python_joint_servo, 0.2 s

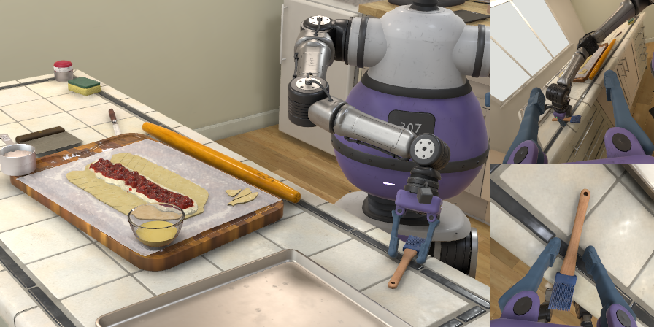R joints 79 -1 -89 62 -130 79 79, 637 21 20, 49 -10 -87, -20 -98 0, 40. L joints 25 41 -1 122 117 -68 126, 409 168 283, 13 -99 -7, -95 -10 -29, 100. Torso joints 272. Camera 2016 -8 797, -89 -20 -40, -23 97 2
right.servo_j([1.374, -0.019, -1.561, 1.080, -2.268, 1.372, 1.385])
right.gripper.move(0.040)
left.servo_j([0.440, 0.712, -0.011, 2.123, 2.048, -1.190, 2.205])
left.gripper.move(0.100)
torso.move(0.272)

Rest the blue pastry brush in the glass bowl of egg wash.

right.servo_j([1.376, -0.020, -1.560, 1.079, -2.267, 1.374, 1.384])
right.gripper.move(0.000)
